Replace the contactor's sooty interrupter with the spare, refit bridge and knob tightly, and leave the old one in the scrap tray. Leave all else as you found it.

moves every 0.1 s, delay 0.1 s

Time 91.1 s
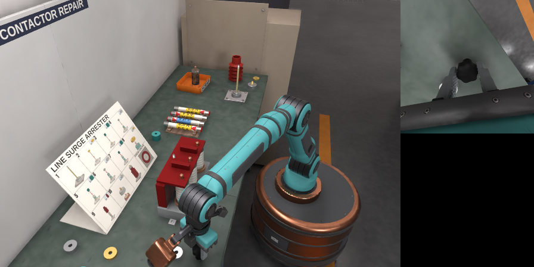C537 R497714380500600500571500430036

R500483502
R497469506497496502500
R494458512494493505500
R491452518491490509500
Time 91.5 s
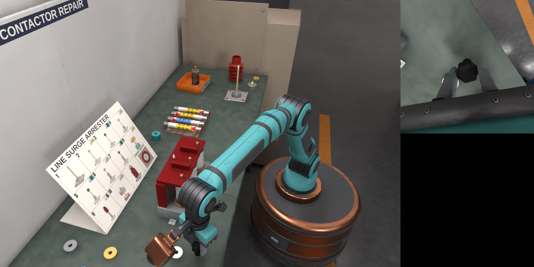C537 R496705382497600497574500433036

R489454522489490512500
R487458524488489514500
R486460526488489514500
R485460530491488515500
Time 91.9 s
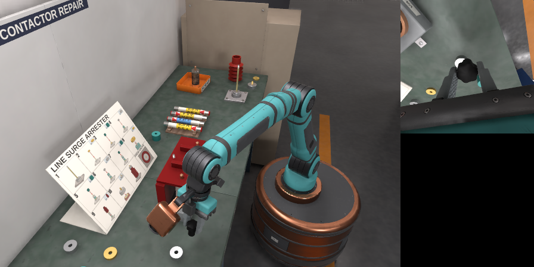C537 R492691389485598484582503443036

R485459535493487514500
R484458541498486512500
R484458545502485509500
R484460548506485507500
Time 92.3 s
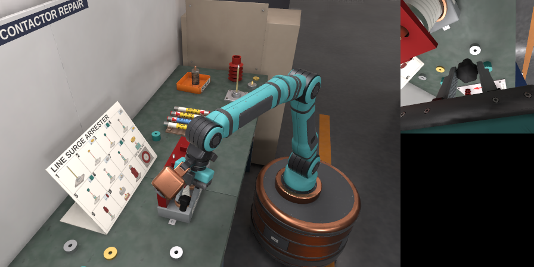C537 R486677402473593473589513457036

R485462550508485505500
R487465552510485502500
R488469553512485498500
R490476551513487493500
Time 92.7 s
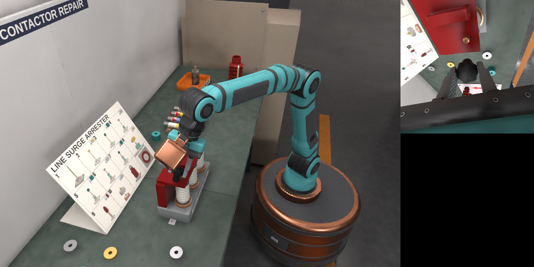C537 R480664420473594478595521477036

R491483550514488490500
R493490549514489488500
R493497550513489487500
R494508547511490488500
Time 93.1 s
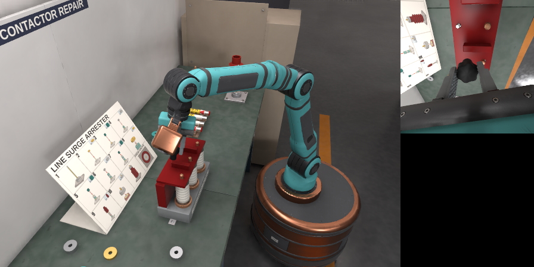C537 R476658440489599492599510498036

R495516542508492490500
R498520528505494493500
R499518516503496496500
R500511506
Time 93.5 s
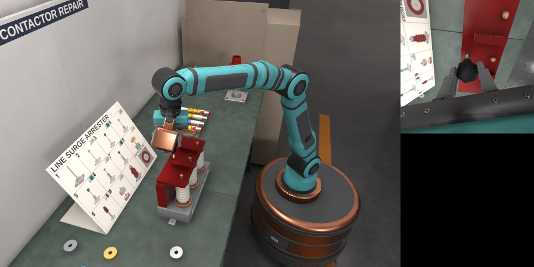C537 R474664451499600499600501506036

R501504502500499500500
hold
hold
hold
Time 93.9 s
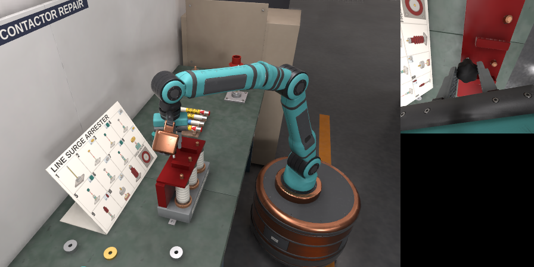C537 R474666452500600499600500508036

R501501501
R501504501
R501506501
R501507501
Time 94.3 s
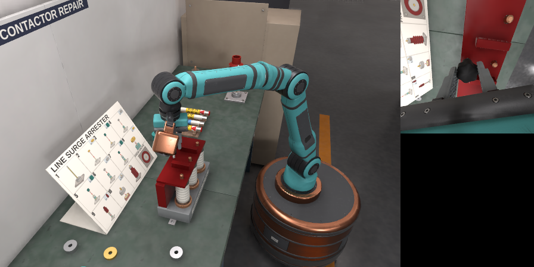C537 R474668452500600499600500508036

R501507501
R501506502
hold
hold
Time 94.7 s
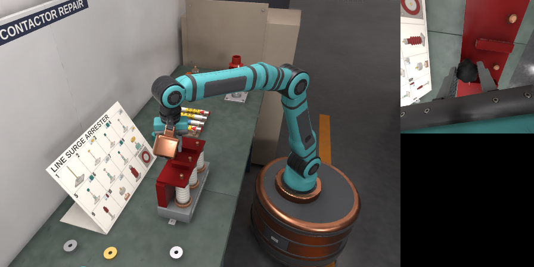C537 R474670452500600499600500508037

hold
R501501501500512500500
R501501501500525500500
R501501501500541500500
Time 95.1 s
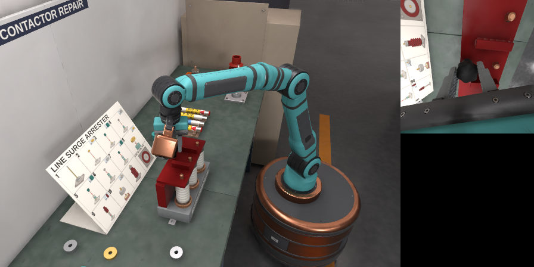C537 R474670452500600499600500500036

R500501501500551500500
R500501501500557500500
R500501501500559500500
R500501501500560499500
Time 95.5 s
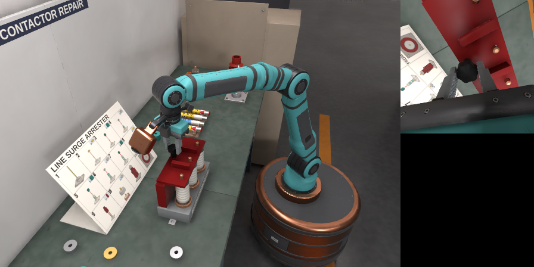C537 R474670452500600499580500440036

R500501501500561499500
R500501501500561499500
R500501501500560499500
R500501501500560499500
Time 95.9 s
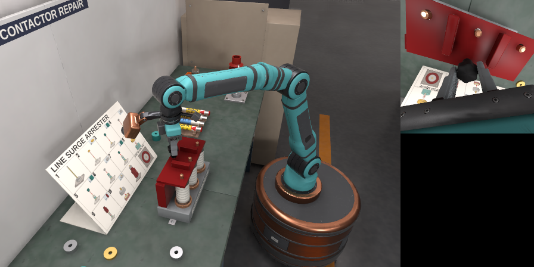C537 R474670452500600500517500401036

R500501501500560499500
R500501501500560499500
R500501501500560500500
R500501501500560500500
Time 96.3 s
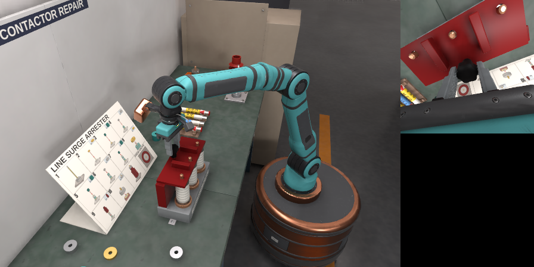C537 R474670452500600500444500417036

R500501501500560500500
R500500501500560500500
R500500501500560500500
R500500501500560500500
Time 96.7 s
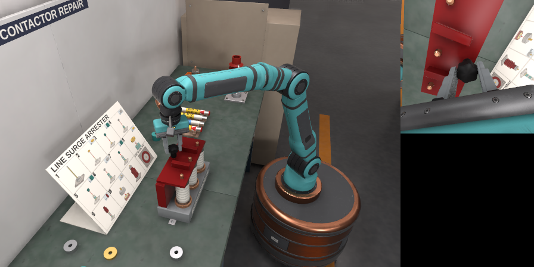C537 R474670452500600500402500478036

R500499501500561500500
R500499501499561500500
R500499501499557500500
R500499501499539500500
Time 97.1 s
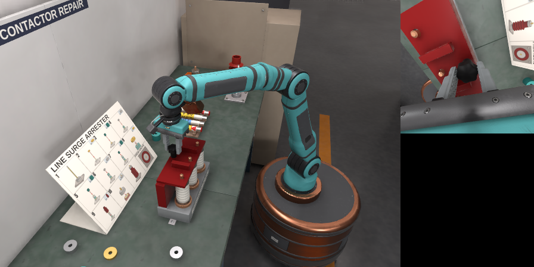C537 R474670452500600500414500552036

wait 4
R501498501500500500500
hold
hold
hold
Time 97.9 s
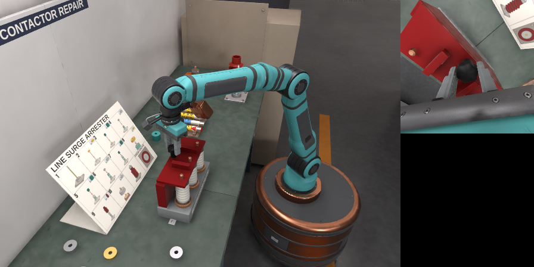C537 R474670452500600500430500571036

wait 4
R501498501499489500512
R501499501499475500500
R501499501500458500500
R501499501500445500500
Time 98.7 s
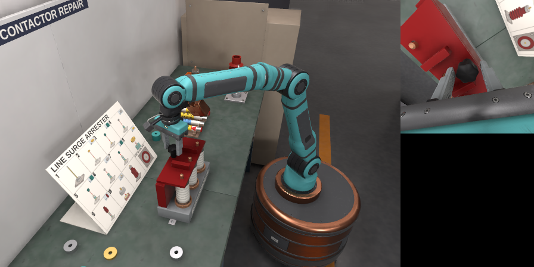C537 R474671452500600499417500556048

R501498501500437500500
R501498501500435500500
R501498501500435501500
R501499501500435501500
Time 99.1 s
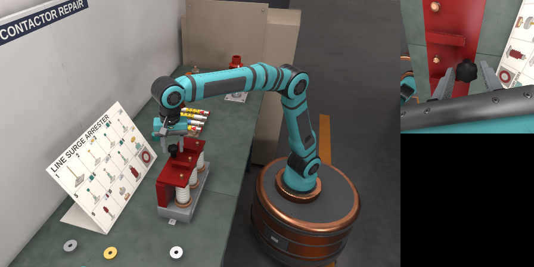C537 R474670452501600500402501481048

R501499501499435501500
R501499501499434501500
R501498501499434501500
R501498502500435501500
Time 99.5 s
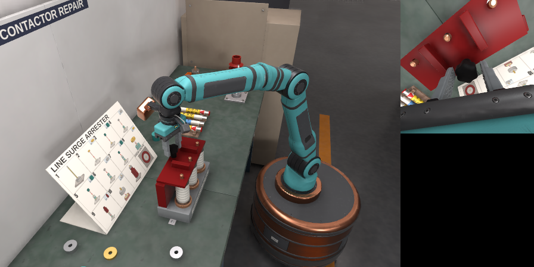C537 R474671452500600499458500409048

R501498501500435501500
R501498501500435500500
R501498501499435500500
R501499501499435500500
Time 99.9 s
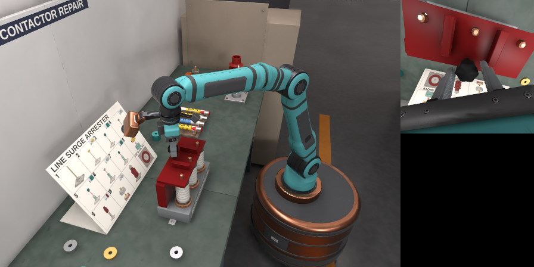C537 R474670452500600500529500404048

R501499502499435501500
R502498501500434501500
R501498501500434500500
R501498501500435500500
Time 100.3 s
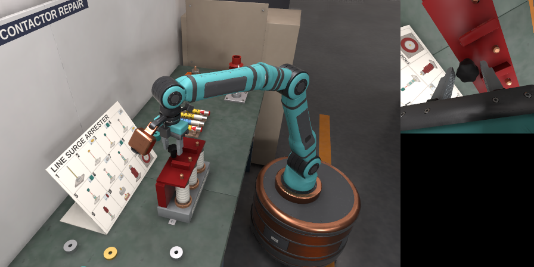C537 R474670452500600500590500457048

R501499501499435500500
R501498501499435500500
R501498501500435500500
R501499501500435500500
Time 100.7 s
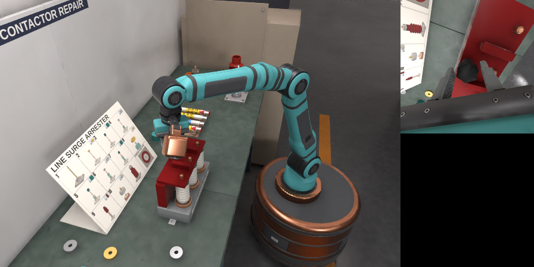C537 R474670452500600500588500548048

R501499501500435500500
R501498501500435500500
R501498501500434500500
R501499501500438500500
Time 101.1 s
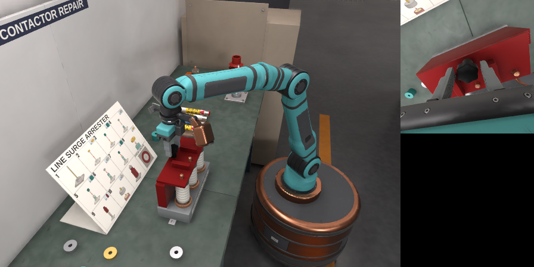C537 R474670452500600499534501594048

R501499501500458500500
R501498501500480500500
R501498501
hold
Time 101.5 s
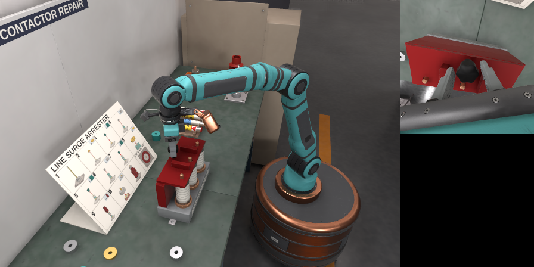C537 R474671452500600499486501599048

hold
R501498502500512500460
R501498502500525500460
R501499501500543500463
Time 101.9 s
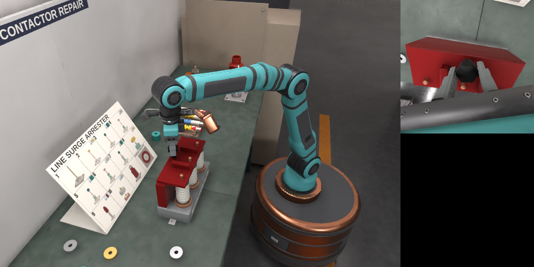C537 R474671452500600499494501600037

R502499501501556500500
R502499501500563500500
R502499501500565499500
R502499501500565499500
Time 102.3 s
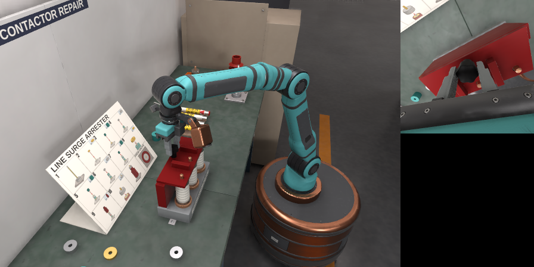C537 R474671452500600499560501580036

R501499501500565499500
R501499501500565499500
R501499501500566499500
R501499500500566499500
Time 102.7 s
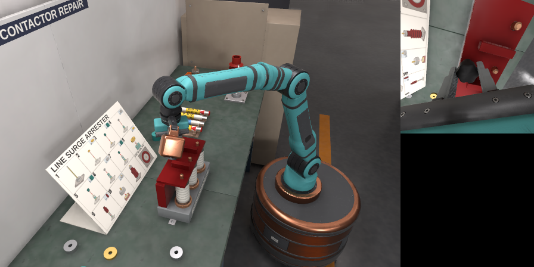C537 R474671452499600500599501510036

R501499500500566499500
R501499500499565499500
R501499500499565499500
R501499500499565499500
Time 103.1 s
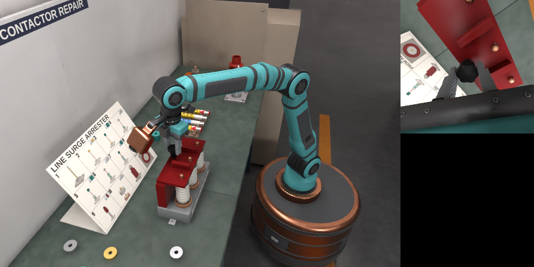C537 R474671452500600500567501425036

R500499500499566499500
R500499501499566499500
R500499501499566500500
R500499501499565500500
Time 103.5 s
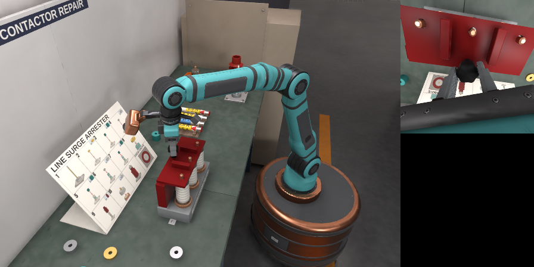C537 R475671452500600500499500400036

R500499501499565500500
R500499501499565500500
R500499501499566500500
R500499501500566500500
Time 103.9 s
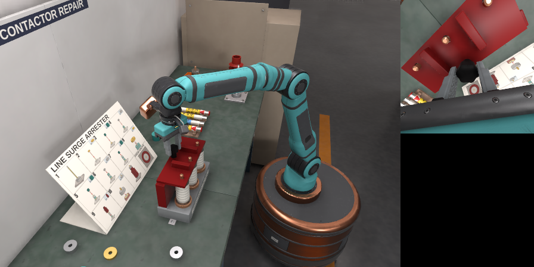C537 R474671452500600500425500433036

R500499502500565500500
R500499502500565500500
R501499502500565500500
R501499502500566500500
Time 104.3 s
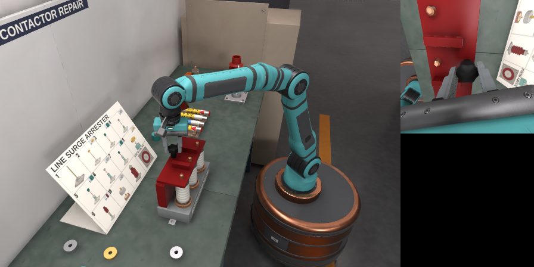C537 R474671451500600500401500511036

R501499502500562500500
R501499502500542500500
R501499502500520500500
hold
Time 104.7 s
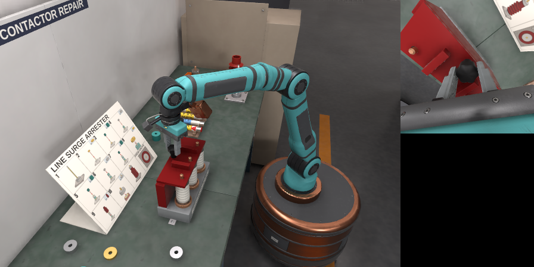C537 R474671452500600500430500571036

hold
hold
R501499502500488500512
R501499502500475500500
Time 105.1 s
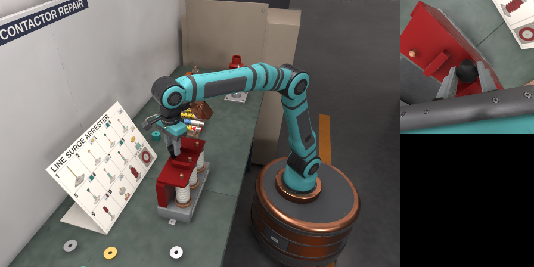C537 R474671452500600499428500569036

R501499502500457500500
R501498501500444501500
R501498501500437501500
R502498501500435501500
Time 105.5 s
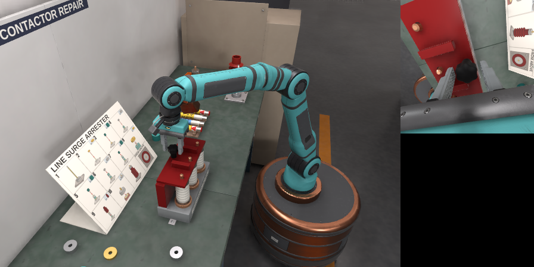C537 R474671452500600499403500523048

R502498501500435500500
R501499501500434500500
R501499501500434501500
R501499501499435501500
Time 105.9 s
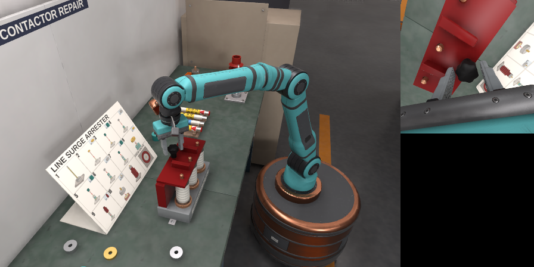C537 R474671452501600500418501443048

R502498501499435501500
R501498501499435501500
R501498501500435501500
R501498501500435501500
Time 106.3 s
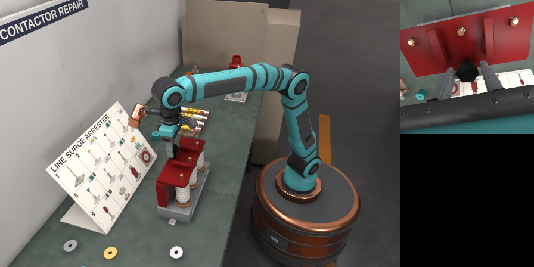C537 R474671452500600500497500400048

R501498501500435500500
R501499501499434500500
R501499501499434500500
R501498502499435500500
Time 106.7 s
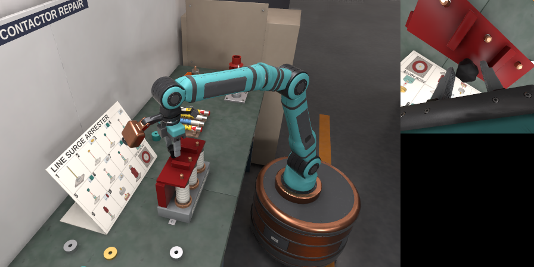C537 R474671452500600500565500424048

R501498502499435500500
R501498501499435500500
R501499501500435500500
R501498501500435501500
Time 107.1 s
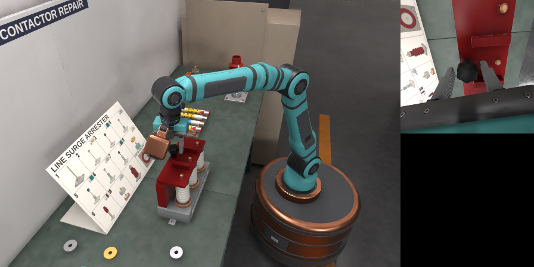C537 R474671452500600500600500497048

R501498501500435500500
R501498501499434500500
R501499501500434500500
R501499501500435500500
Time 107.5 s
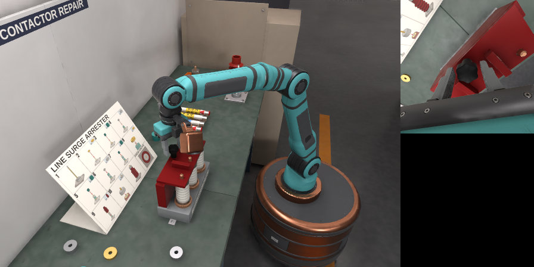C537 R474671452500600499569500572048

R501498501500435500500
R501498501500439500500
R501498501500458500500
R501499501500480500500
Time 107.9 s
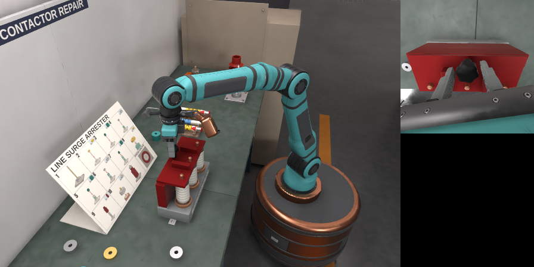C537 R474671452500600499491501600048

hold
hold
hold
R501498501500512500460
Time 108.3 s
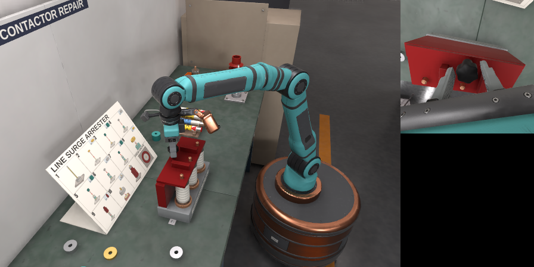C537 R474671452500600499487501599048

R501498501500525500460
R501498501500543500463
R502498501500555500500
R502498501500563500500
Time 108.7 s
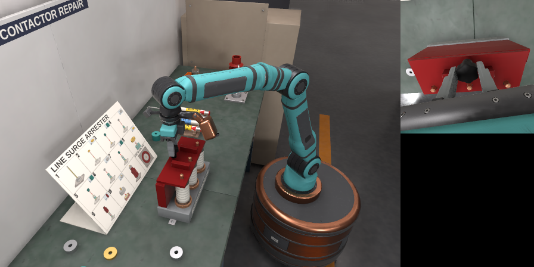C537 R474671452500600499532500595037

R502498501500565500500
R501498501500565499500
R501498501500565499500
R501498501500565499500
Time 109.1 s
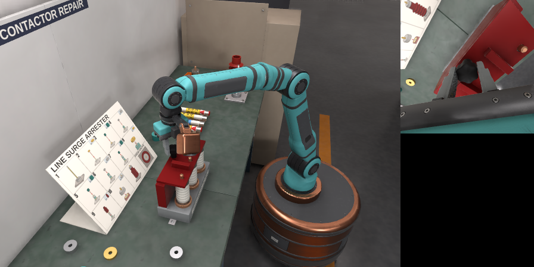C537 R474671452500600500592500540037

R501498501500566499500
R501498501500566499500
R501498501500565499500
R501498501500565499500
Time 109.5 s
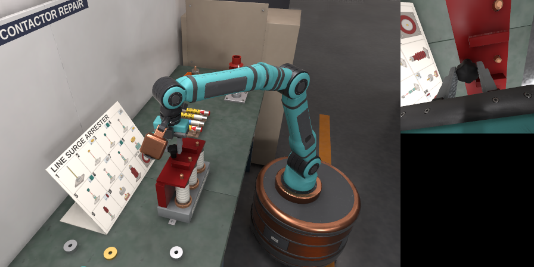C537 R474671452500600500595500468037

R501498501499565499500
R501498501499566499500
R501498501499566499500
R501498501499565499500
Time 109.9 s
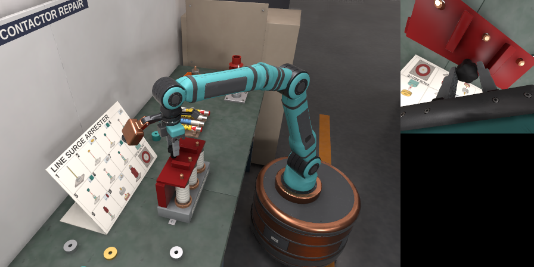C537 R474671452500600500530500405037

R501498501499565500500
R501498501499565500500
R501498501499566500500
R501498501499565500500
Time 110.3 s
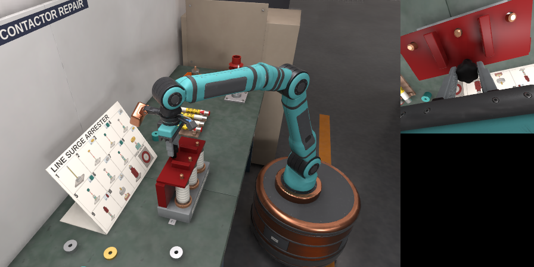C537 R474671452500600500449500414037

R501498501499565500500
R501498501499565500500
R501498501500566500500
R501498501500566500500
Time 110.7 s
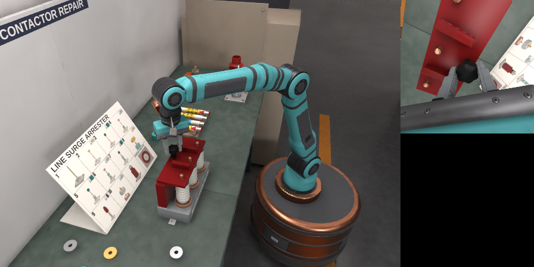C537 R474671452500600500402500480037

R501498501500565500500
R501498502500565500500
R501498502500561500500
R501498502500542500500
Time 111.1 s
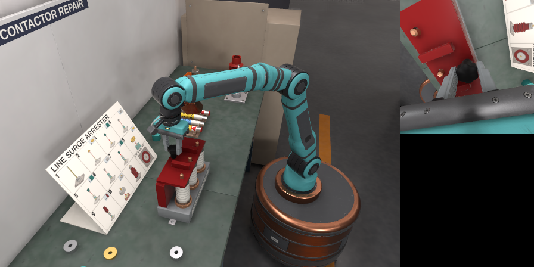C537 R474671452500600500418500558037

R501498502500521500500
hold
hold
hold
